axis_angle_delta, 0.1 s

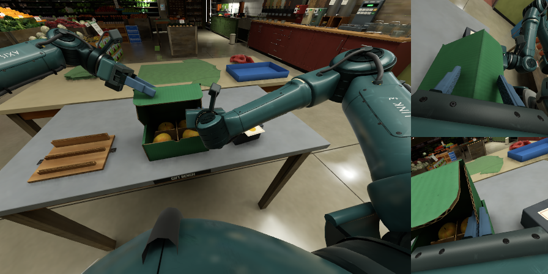R 526 -95 150, 95 -4 -32, -6 -100 -5, 2. L 532 50 234, -18 -83 -53, -95 -1 33, 76. Base. Head -13 43. Camera 109 -18 416, 71 -16 -68, -22 -98 0

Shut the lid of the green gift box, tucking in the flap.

right position: 0.1 0.0 0.1; rotation: 0.33 0.82 -0.46 0.6; gripper: 0.1
left position: 0.1 0.0 -1.1; rotation: 0.12 -0.99 0.00 7.4; gripper: 6.9
base: 0.0 0.0 0.0
